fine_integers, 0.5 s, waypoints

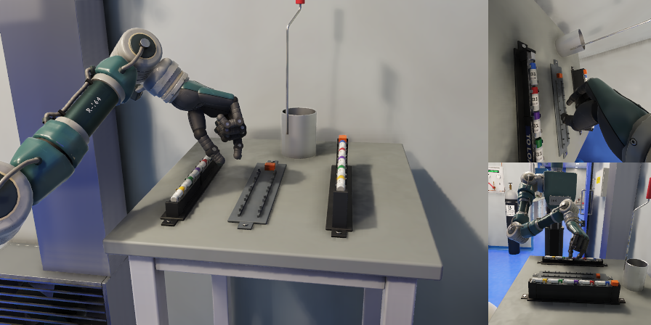R 561 36 942, 34 -35 -87, 80 60 7, 9, tips 15 30 124, 15 64 125, 6 43 74, -10 40 66, -21 39 60. Base. Camera 626 -780 1214, -4 94 -33, 100 4 -3
56089,3628,94238,12039,23604,-2161,913,1521,2955,12448,1544,6407,12527,625,4329,7424,-980,3999,6581,-2103,3875,5991,0,0,0

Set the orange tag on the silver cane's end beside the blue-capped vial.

61641,10280,93077,4529,26143,-943,933,1533,2936,12451,1538,6351,12519,614,4338,7444,-986,4002,6537,-2163,3897,5942,-4,6,-4
